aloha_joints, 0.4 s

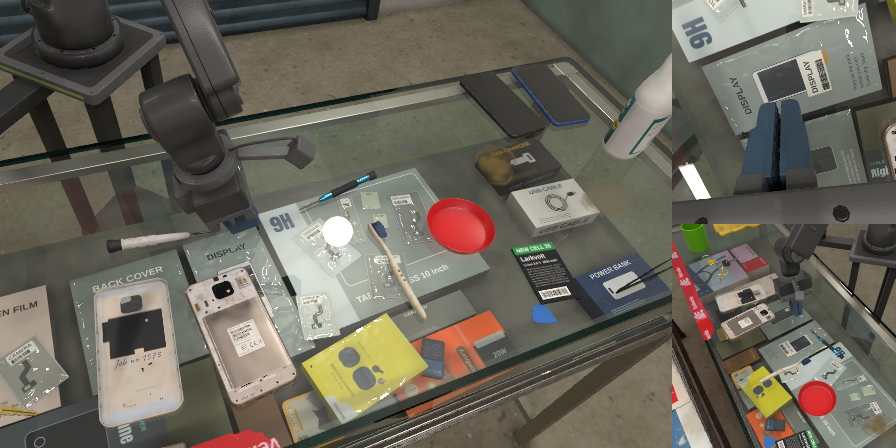R joints 28 31 103 25 41 95, 397 -201 19, 24 19 -95, 63 -77 0, 2. Camera 609 -551 537, -16 60 -79, 92 38 10
[0.486, 0.536, 1.804, 0.440, 0.723, 1.650, 0.02]

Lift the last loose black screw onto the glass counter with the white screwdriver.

[0.575, 0.556, 1.794, 0.749, 0.773, 1.340, 0.05]
